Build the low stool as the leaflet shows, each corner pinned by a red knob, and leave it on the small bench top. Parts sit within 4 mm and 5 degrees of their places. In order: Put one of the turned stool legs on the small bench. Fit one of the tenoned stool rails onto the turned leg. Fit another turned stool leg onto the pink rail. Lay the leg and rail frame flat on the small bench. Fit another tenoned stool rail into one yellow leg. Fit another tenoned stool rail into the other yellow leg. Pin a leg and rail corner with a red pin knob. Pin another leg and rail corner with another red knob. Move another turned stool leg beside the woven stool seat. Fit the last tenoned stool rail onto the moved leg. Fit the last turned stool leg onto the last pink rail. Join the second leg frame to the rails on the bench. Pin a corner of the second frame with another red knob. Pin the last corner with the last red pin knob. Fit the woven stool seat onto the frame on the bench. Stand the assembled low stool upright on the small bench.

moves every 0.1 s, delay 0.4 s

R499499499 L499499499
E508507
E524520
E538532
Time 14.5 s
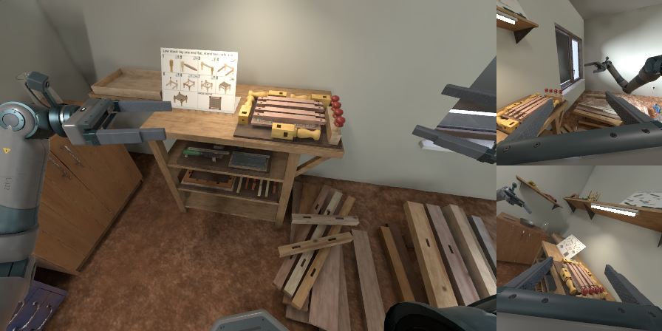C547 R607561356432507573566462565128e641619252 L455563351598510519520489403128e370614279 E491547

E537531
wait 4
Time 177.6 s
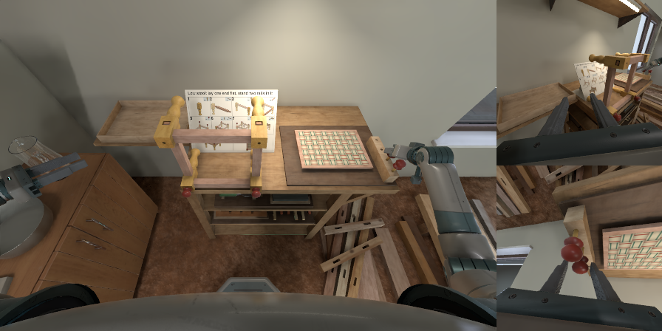C555 R661668391525571566406500535039e629628262 L363630353562524575579485440054e333553244 E500554

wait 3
R500487499
R500474499
R501460499
R499454499
R486456499500501499500
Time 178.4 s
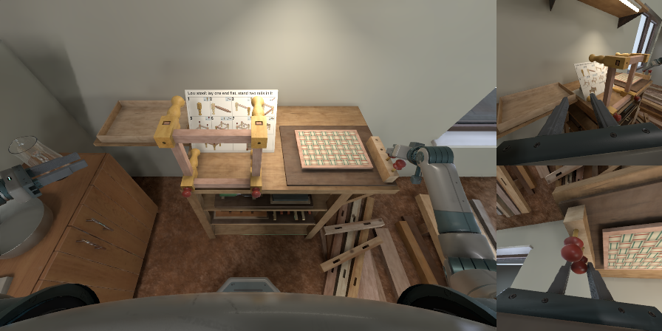C555 R661666390525571566406500535038e629628262 L363630353562524575579485440054e333553244 E500554

R469464498500501498500
R447474497500502496500
R431481495500502494500
R421485494501502493500
R419486493501501492500
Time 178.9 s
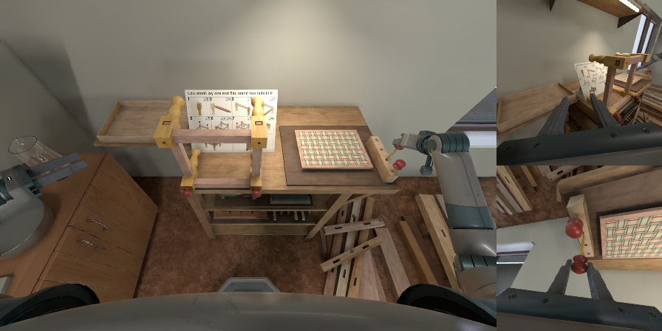C555 R657651390526571566406501535038e632624264 L363630353562524575579485440054e333553244 E500554

R418487491501499491500
R418489489501498490500
R418491487501496488500
R418491485501495487500
R419492482501492485500
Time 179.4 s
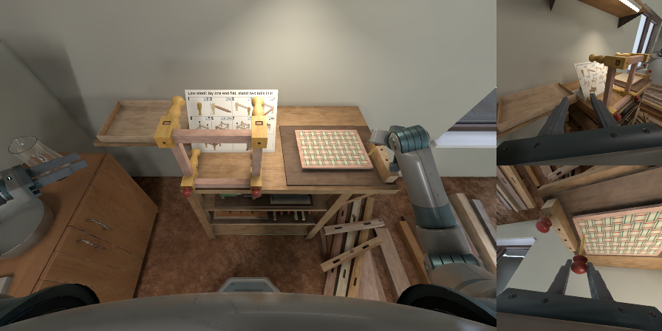C555 R626644388534567566408511537038e620633268 L363630353562524575579485440054e334553244 E500554

R419493479502490484500
R420495476502488483500e468514500
R420497474503486482500e470513498
R420498472503484481500e473512495
R420500469503482481500e475511492
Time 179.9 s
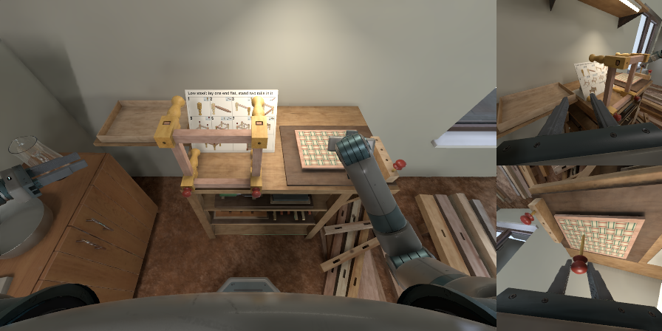C555 R591641382541558570409529529038e604642272 L363630353562524575579484440054e334553244 E500554

R421501466504480480500e479510489
R422503464504479480500e482509487
R422504462505477481500e486508487
R421503461505476481500e488507488
R421503460506474482500e490506489
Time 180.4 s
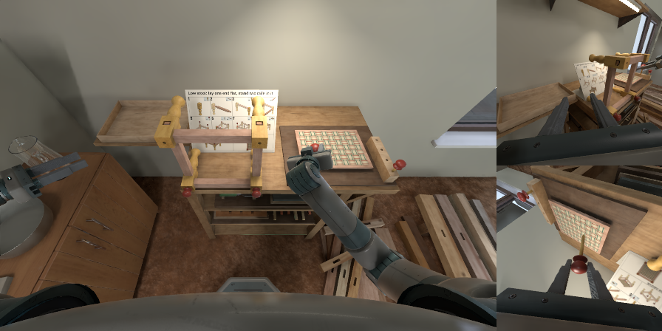C555 R557641371538544581416553511038e593647269 L363630353562524575579485440054e334553244 E500554

R420502460507473482500e491505491
R419500461508472484500e492503495
R418496462509471485500e491502501
R416491464510470486500e489501508
R415486466511470486500e487499515
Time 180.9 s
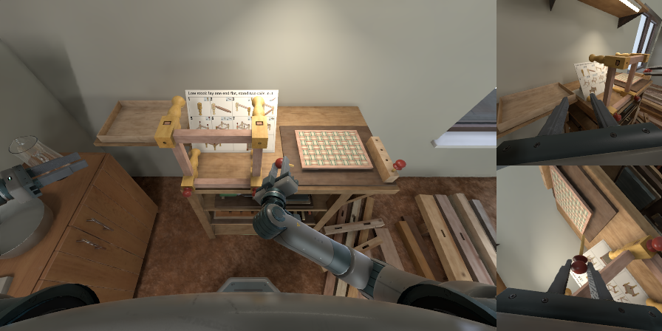C555 R523642355518529594434575490038e587650264 L363630353562524575579485440054e334553244 E500554

R414480470513470487500e483497522
R414475473514471488500e479495529
R415470476515472489500e475493536
R416467478515472489500e472489542
R417464480516473489500e468485547
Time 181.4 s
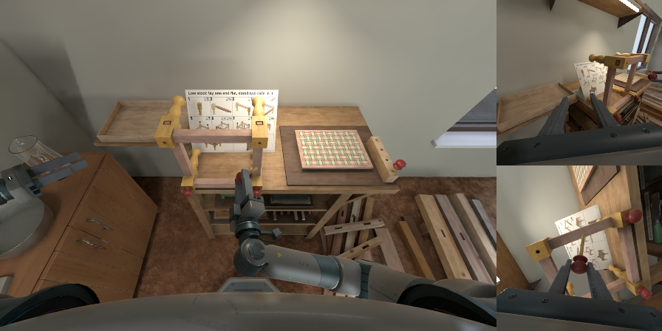C555 R488638341482514597459589480038e582651267 L363630354562524575579485440054e334553244 E500554

R418462482516474489500e465481550
R423463484515476490500e464478550
R432466487514479491500e466476548
R451477497510484493500
R470487506507490496500
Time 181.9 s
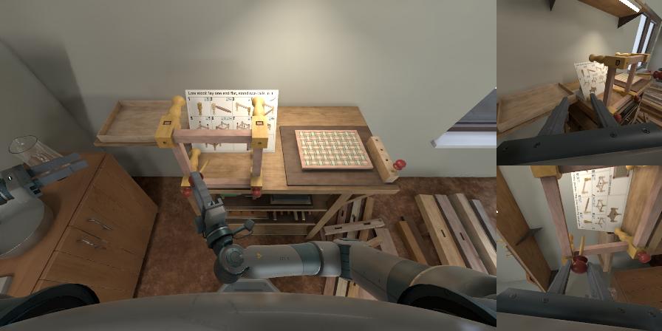C555 R452625331448499585481598489038e570647283 L363630353562524575579485440054e334553244 E500554

R487495509
hold
hold
hold
hold
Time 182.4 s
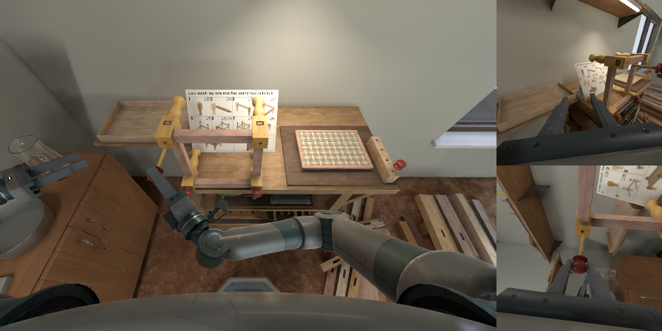C555 R433616330431494572491600500038e561639297 L364630353562524575579484440054e334552244 E500554

hold
R502499504501500498500
R504499509502499497500
R504500514503499497500
R503500518
R502499520
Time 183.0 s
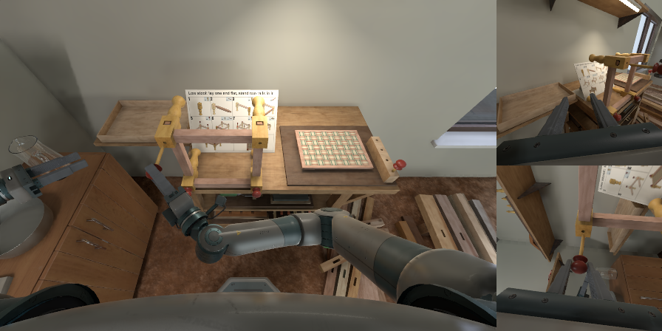C555 R432616331430494572492600500038e561638298 L364630353562524575579485440054e334553244 E500554

R502498521
R501499521e502490513
R501499521499500500500
R501499521
R502499521
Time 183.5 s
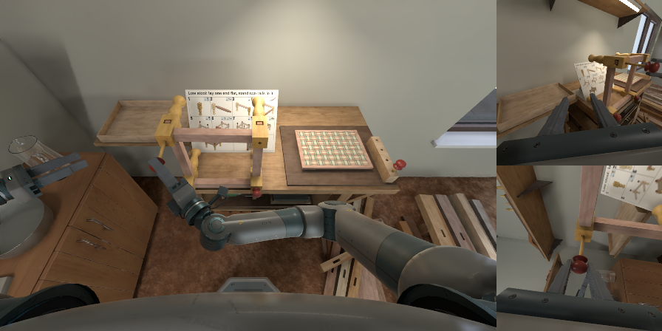C555 R433616339430494571494600503038e564635302 L364630353562524575579485440054e334553244 E500554

R502499521
R502498520
R501499519
R501499516
R501499510
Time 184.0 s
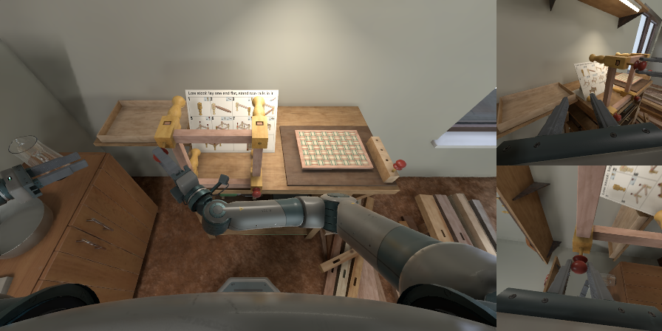C555 R433616349429494571494600502037e565632307 L364630353562524575579485440054e334553244 E500554

R502499505
hold
hold
hold
hold
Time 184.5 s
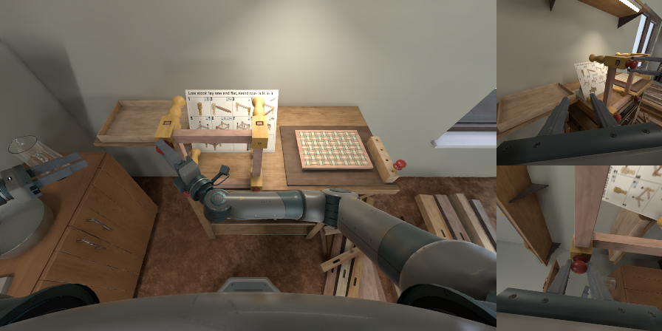C555 R433617354430494571494600502037e565630309 L364630353562524575579485440054e334552244 E500554

R501499499500500500520
hold
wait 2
R503499497e500498502
R510499489e507501499
R521501481500501501500e516506492
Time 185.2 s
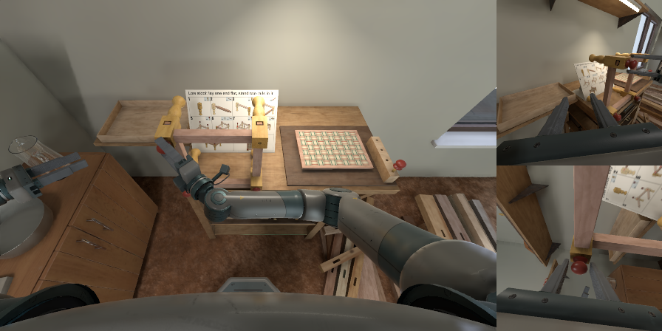C555 R433617355430494571494600502057e565630309 L364630353562524575579485440054e334553244 E500554

R538507474498504503500e527516478
R554512473495508507500e535524463
R569521480490514512500e538531448
R577527490486519516497e536533438
R582532499483523518500e532530436
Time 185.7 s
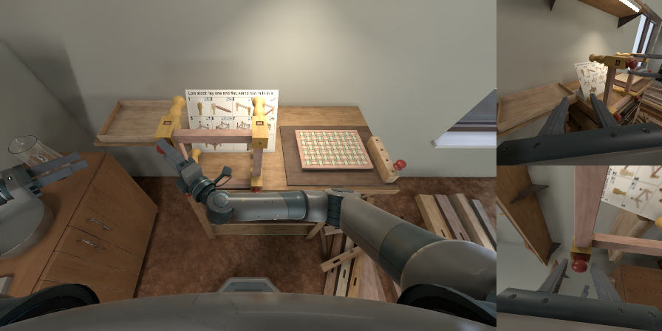C555 R439617350430494572493600502057e570632306 L364630353562524575579484440054e334552244 E500554

R585535505483526518500e528525438
R586535509483527517500e524519444
R587535512483528517500e520514450
R588533515484529516500e516510458
R588532518485530515500e513508465
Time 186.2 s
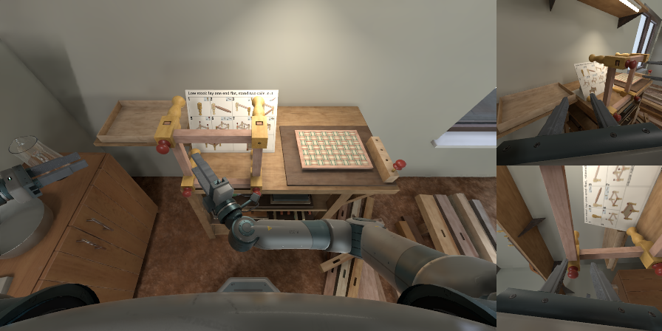C555 R466627346449497586475596488054e585644283 L363630353562524575579485440054e334553244 E500554

R588530520485530514500e510505472
R588528521485530514500e508504479
R588525522486530514500e506502485
R589523523487531513500e505501491
R589520522488531514500e504499495
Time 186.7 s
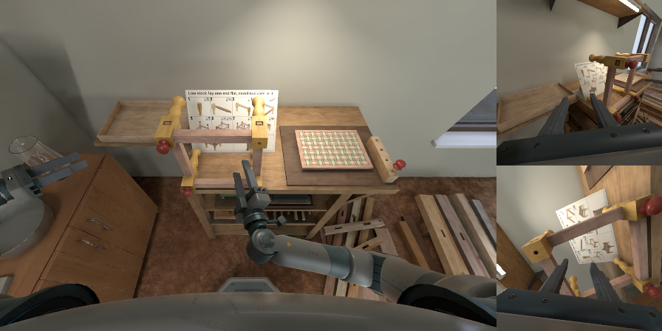C555 R505643353489513598445582483054e594648266 L363630353562524575579485440054e334553244 E500554

R589518521489530514500e504498499
R589515519490529515500e507497501
R589512517491528515500e509496504
R589508514492527516500e513494505
R588505511492525517500e517491504
